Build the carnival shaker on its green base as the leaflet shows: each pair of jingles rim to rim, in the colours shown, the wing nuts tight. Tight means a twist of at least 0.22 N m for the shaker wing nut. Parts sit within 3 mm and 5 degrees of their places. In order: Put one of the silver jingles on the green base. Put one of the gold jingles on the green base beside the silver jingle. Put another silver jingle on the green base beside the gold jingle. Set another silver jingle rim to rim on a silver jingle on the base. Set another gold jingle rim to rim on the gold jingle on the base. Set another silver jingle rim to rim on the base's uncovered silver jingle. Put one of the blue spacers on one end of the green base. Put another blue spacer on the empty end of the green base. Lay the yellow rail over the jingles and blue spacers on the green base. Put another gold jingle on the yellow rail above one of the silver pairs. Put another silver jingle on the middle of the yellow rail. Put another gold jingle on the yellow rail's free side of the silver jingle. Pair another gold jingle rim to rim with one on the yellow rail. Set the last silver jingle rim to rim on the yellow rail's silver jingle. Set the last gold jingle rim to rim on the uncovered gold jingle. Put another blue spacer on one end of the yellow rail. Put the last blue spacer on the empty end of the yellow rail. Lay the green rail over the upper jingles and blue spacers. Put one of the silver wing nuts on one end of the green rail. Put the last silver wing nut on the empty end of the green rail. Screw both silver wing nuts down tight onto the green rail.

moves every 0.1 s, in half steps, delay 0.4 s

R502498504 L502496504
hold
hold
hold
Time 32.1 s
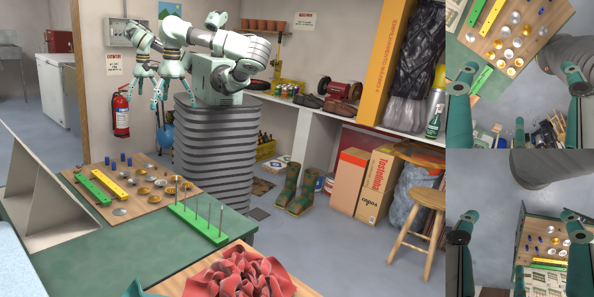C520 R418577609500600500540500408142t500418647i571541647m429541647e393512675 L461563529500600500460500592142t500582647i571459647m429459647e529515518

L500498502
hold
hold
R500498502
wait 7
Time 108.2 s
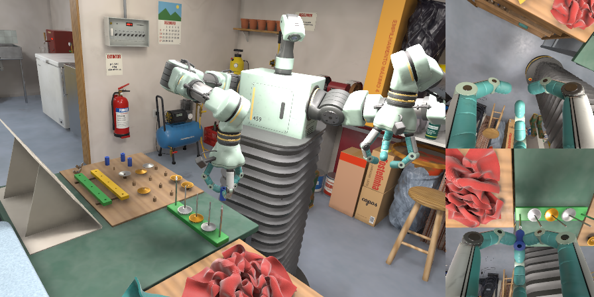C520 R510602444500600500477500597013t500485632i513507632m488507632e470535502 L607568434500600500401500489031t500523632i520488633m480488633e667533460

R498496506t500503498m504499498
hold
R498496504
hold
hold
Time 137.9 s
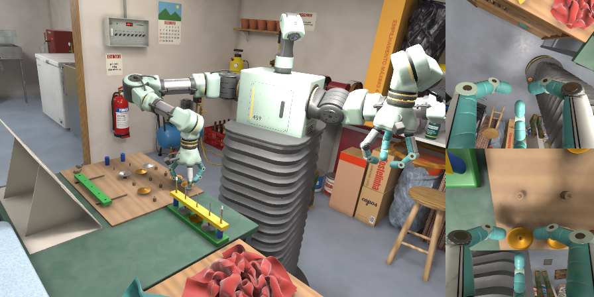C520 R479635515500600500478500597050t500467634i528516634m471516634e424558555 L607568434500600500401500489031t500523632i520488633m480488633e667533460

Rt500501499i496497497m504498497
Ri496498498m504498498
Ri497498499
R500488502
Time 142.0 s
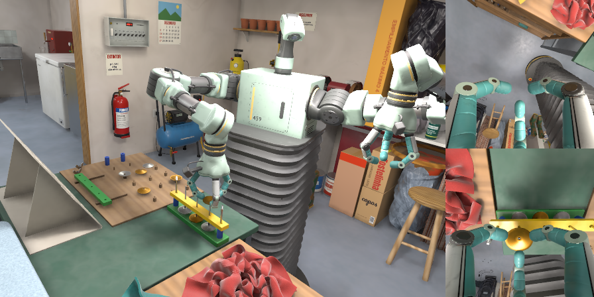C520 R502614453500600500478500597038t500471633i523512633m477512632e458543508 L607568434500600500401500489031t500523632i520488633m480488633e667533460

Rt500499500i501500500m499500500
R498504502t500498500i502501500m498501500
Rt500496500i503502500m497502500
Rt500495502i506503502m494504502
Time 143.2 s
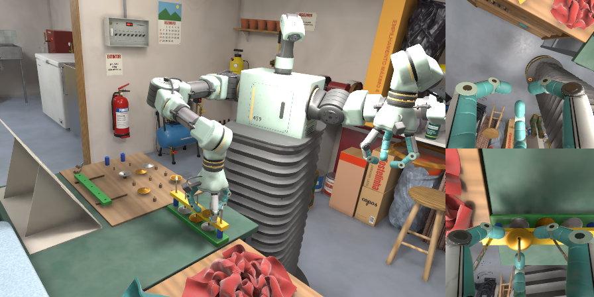C520 R501625453500600500478500597052t500465635i530517635m471517635e458550507 L607568434500600500401500489031t500523632i520488633m480488633e667533460

R476400526t500504498i495497498m505497498
R451430548t500502499i498499499m502499499
R427464570t500499500i501501499m499501500
R406490587t500499500
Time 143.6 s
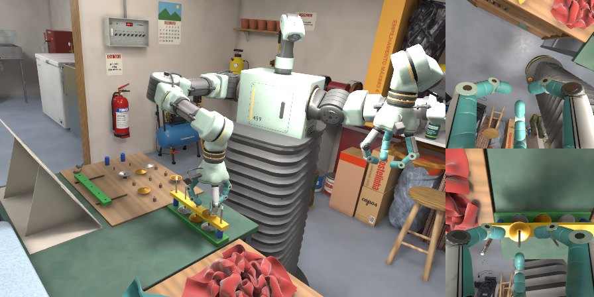C520 R501616453500600500478500597052t500466635i530517636m470517635e458545508 L607568434500600500401500489031t500523632i520488633m480488633e667533460

R397502596
R395506598
R395506598
R395506600
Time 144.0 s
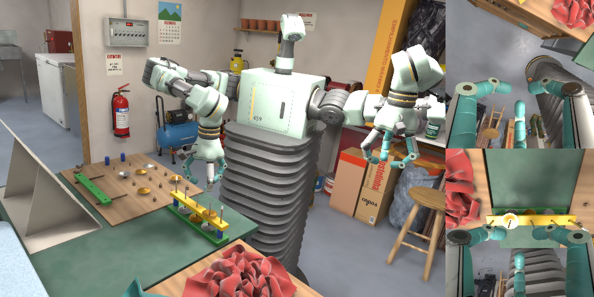C520 R495603459500600500478500597047t500468634i527516634m473515634e451535515 L607568434500600500401500489031t500523632i520488633m480488633e667533460

R395504600
R395508600
R395514598
R395526596
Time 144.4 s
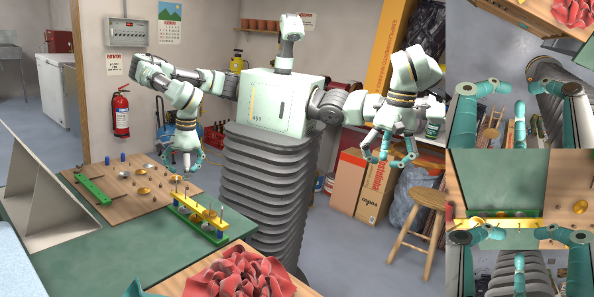C520 R478604475500600499478501597050t500467634i529517634m471517634e437535532 L607568434500600500401500489031t500523632i520488633m480488633e667534460

R399536594
R401546594
R403552592
R403554592
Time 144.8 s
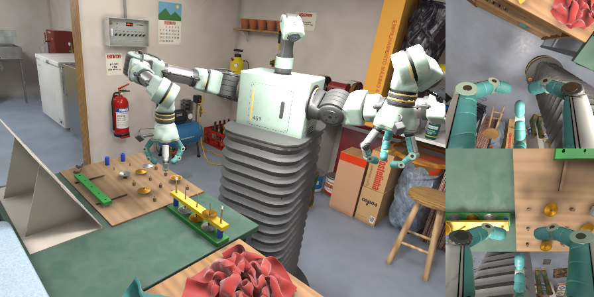C520 R460606491500600499478501597050t500467634i529517634m471517634e427536553 L607568434500600500401500489031t500523632i520488633m480488633e667534460

R403554592
R404554589
R408552587
R419546576
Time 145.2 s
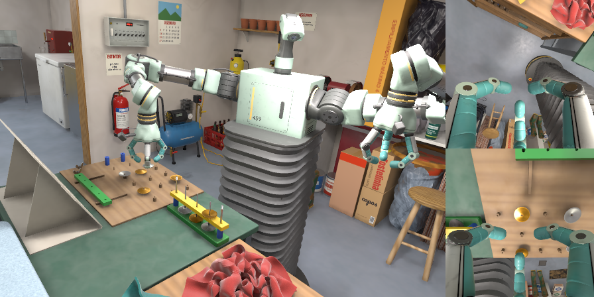C520 R443613507500600500478501597050t500467634i529517634m471517634e422541573 L607568434500600500401500489031t500523632i520488633m480488633e667534460

R438534561
R459522539
hold
R493502509
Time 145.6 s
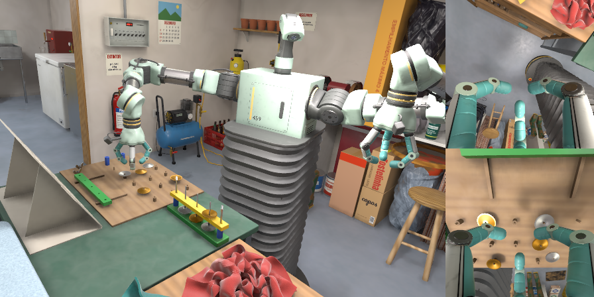C520 R427622521500600500478501597050t500467634i529517634m471517634e421547590 L607568434500600500401500489031t500523632i520488633m480488633e667534460

hold
hold
hold
hold
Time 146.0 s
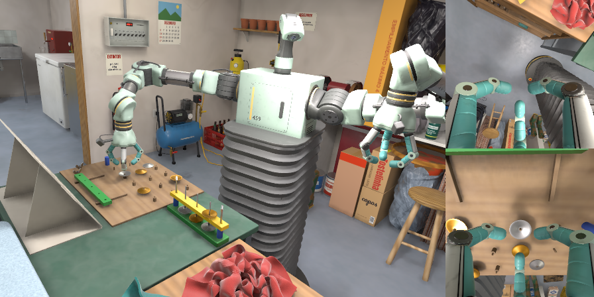C520 R418627529500600500478500597050t500467634i529517634m471517634e422550598 L607568434500600500401500489031t500523632i520488633m480488633e667534460

hold
R504498500
hold
R504498500500498500500
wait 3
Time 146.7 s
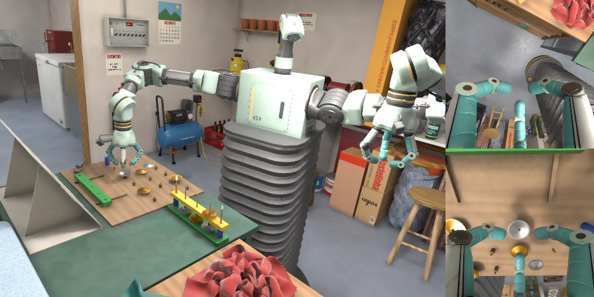C520 R418627530500600500478500597050t500467634i529517634m471517634e422550598 L607568434500600500401500489031t500523632i520488633m480488633e667534460

R500510500
R500522500
R500534500
R500534500
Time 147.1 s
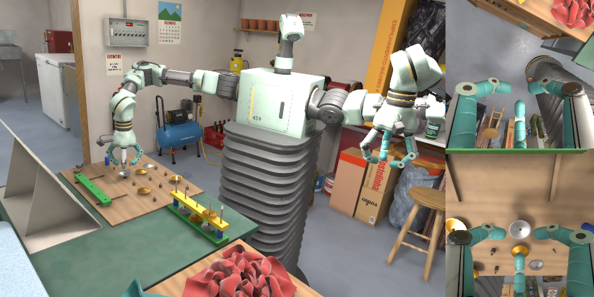C520 R418628529500600500477500597050t500467634i529517634m471517634e422550598 L607568434500600500401500489031t500523632i520488633m480488633e667534460

R500532502
R500526502t500504499i496498499m503498498
R500518502t500505499i495497499m504498498
Rm504498499
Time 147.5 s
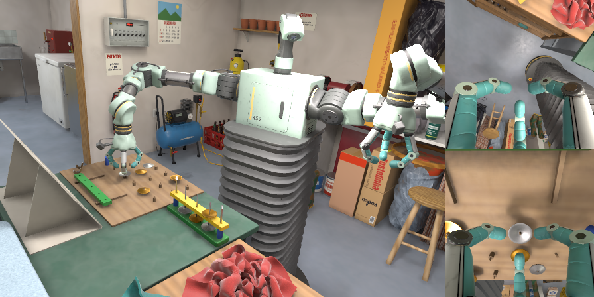C520 R418632529500600500477500597050t500467634i529517634m471517634e422551597 L607568434500600500401500489031t500523632i520488633m480488633e667534460

R502502502i495497500m505497500
R502500502t500496501i499499499m501500500
Rt500498500i496498498m503498498
Rt500501499i495497497m504498497
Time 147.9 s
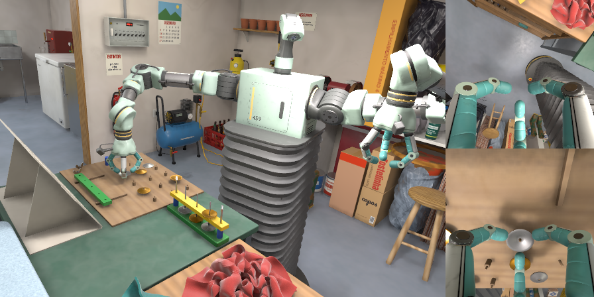C520 R418636529500600500477500597043t500471633i526515633m474515633e422553596 L607568434500600500401500489031t500523632i520488633m480488633e667534460

hold
Rt500501500
R502488500
R502470500m502498500
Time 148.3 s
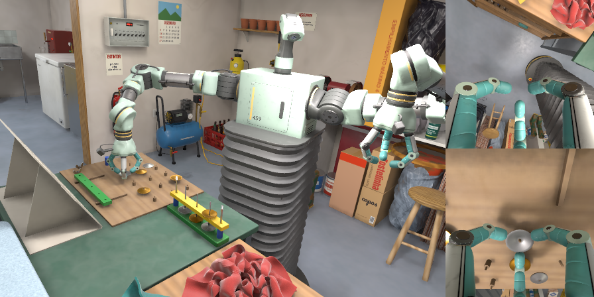C520 R418636529500600500477500597042t500469633i525514633m475514633e422553596 L607568434500600500401500489031t500523632i520488633m480488633e667534460

R508442495
R519414487m502499499
R540406467t500504498i495497499m505498499e498460476
R549424458t500502500i501501502m499501502
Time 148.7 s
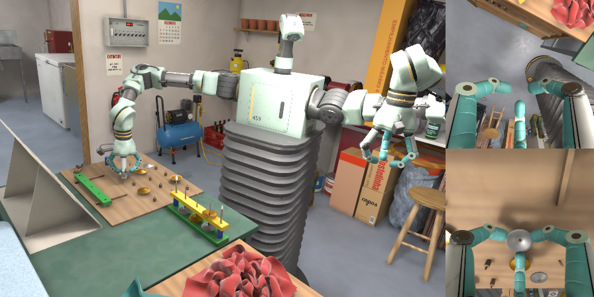C520 R418636529500600500477500597039t500470633i523513632m477513631e422553596 L607568434500600500401500489031t500523632i520488633m480488633e667534460

R540456467i501501502m499501502
Rt500503500i498499500m502499500
Rt500501500i500500501m500500501
Rt500503499i497499499m503498499
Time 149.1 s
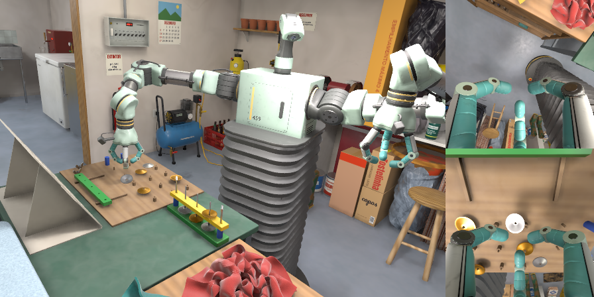C520 R422623526500600499477501597032t500473632i519511630m480512631e422549596 L607568435500600500401500489031t500523632i520488633m480488633e667534460

Rt500499501i504502501m498501501
R494510502t500492502i510506502m492505502
R488528503t500492502m491505502
R482542503
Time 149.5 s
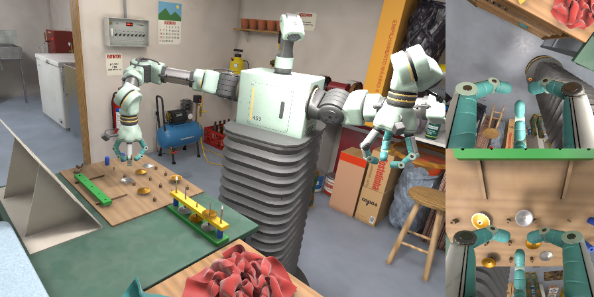C520 R425620522500600500477500597031t500474632i519511632m480512632e421546592 L607568434500600500401500489031t500523632i520488633m480488633e667534460

R480546503
R484534503i501500500
hold
R496504502
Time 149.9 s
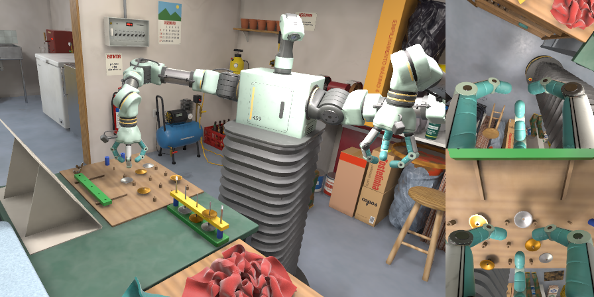C520 R424622523500600500477500597047t500468634i527516634m473516634e421547592 L607568434500600500401500489031t500523632i520488633m480488633e667534460

hold
hold
hold
R502514502
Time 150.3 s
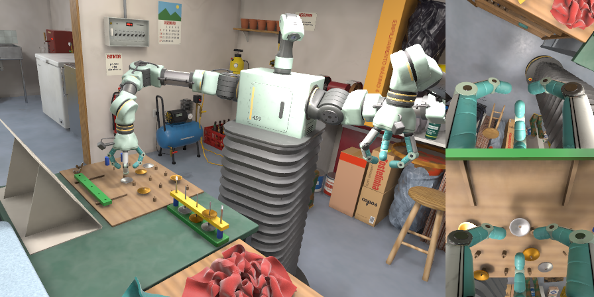C520 R421628523500600500477500597050t500467634i529516634m472516634e421549591 L607568434500600500401500489031t500523632i520488633m480488633e667534460

R502532502
R502548502
R500550500
R500546502
R500536502t500504499i496498499m503498499
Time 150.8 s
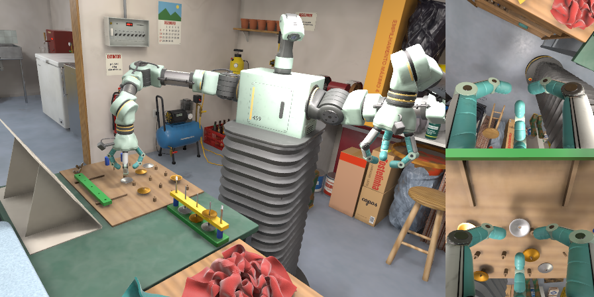C520 R421629523500600500477500597050t500467634i529516634m471516634e421550591 L607568434500600500401500489031t500523632i520488633m480488633e667534460

R502522502t500505499m504498499
R502510502t500504499i496498499
Ri495497499m504498499
Rt500498500i499500499m505497499
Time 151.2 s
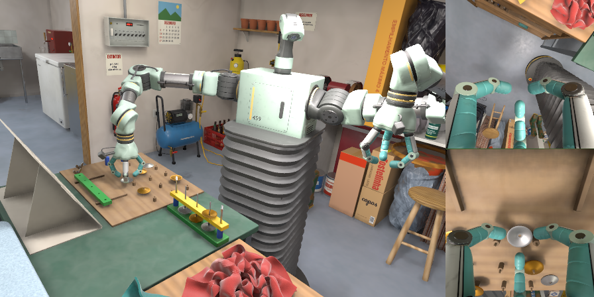C520 R421638523500600500477500597050t500467634i529516634m472516634e421553589 L607568434500600500401500489031t500523632i520488633m480488633e667534460

Ri497498498m503498498
Rt500501499i495497497m505497497
Rt500501500i497498499m501499499
Rt500502499
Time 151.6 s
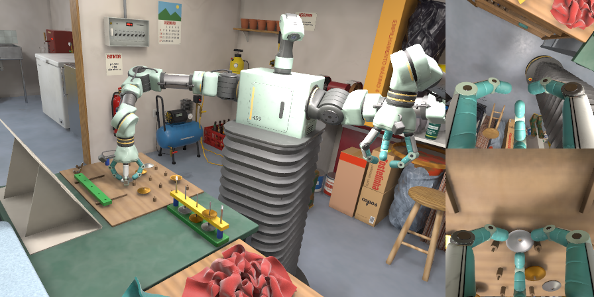C520 R422640523500600500477500597041t500471633i524514633m475514633e421554588 L607568434500600500401500489031t500523632i520488633m480488633e667534460

R500490502m501499500
R500472502
R504444498t500504498i497497500m503497500
R511412491m503498500
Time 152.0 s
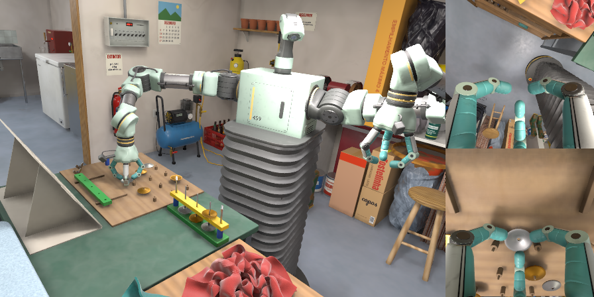C520 R422640523500600500477500597039t500470633i523513631m478513632e421554589 L607568434500600500401500489031t500523632i520488633m480488633e667534460

R530398478
R551398460t500503499m503498499
R572414442i497497498m503497498e499456438
R585430429e502458416
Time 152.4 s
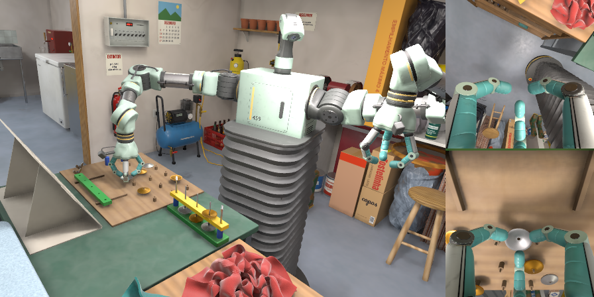C520 R422635523500600500477500597038t500471632i522513632m478512633e421553589 L607568434500600500401500489031t500523632i520488633m480488633e667534460

R592442423
R596448423
R598450420
R600454420
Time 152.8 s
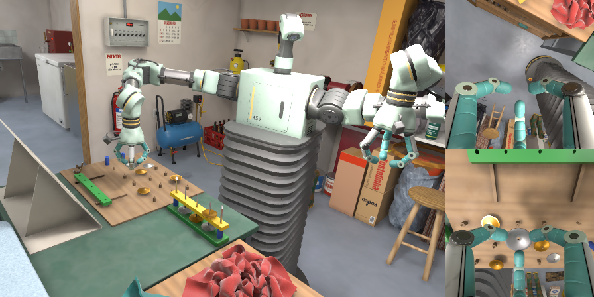C520 R430619515500600499477500597037t500471632i522512633m478512633e421546586 L607568434500600500401500489031t500523632i520488633m480488633e667533460

R602464418
R602476418
R602488418
R602494416
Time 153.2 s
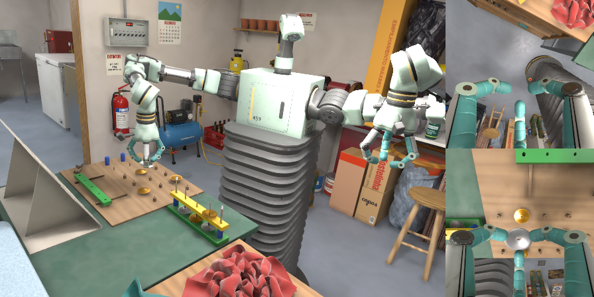C520 R444611504500600500477500597037t500471633i522512633m478512633e422540570 L607568434500600500401500489031t500523632i520488633m480488633e667534460

R604498416
R604500416
R602502418
R596502423
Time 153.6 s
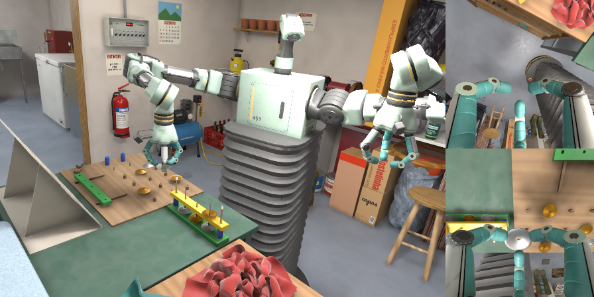C520 R463606488500600500477500597037t500471633i522512633m478512633e427538550 L607568434500600500401500489031t500523632i520488633m480488633e667534460

R583502434
R564502449
R542500467
R521498484498502500500
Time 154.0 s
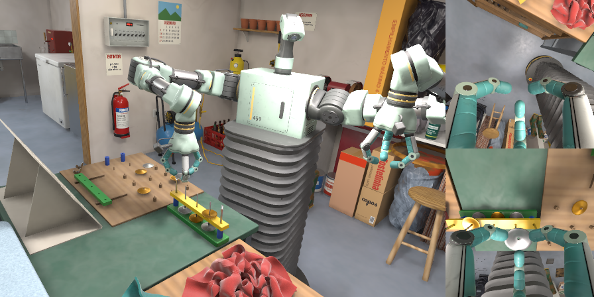C520 R481607473500600500477499597037t500471633i522512633m478512633e437538531 L607568434500600500401500489031t500523632i520488633m480488633e667534460

hold
hold
hold
hold
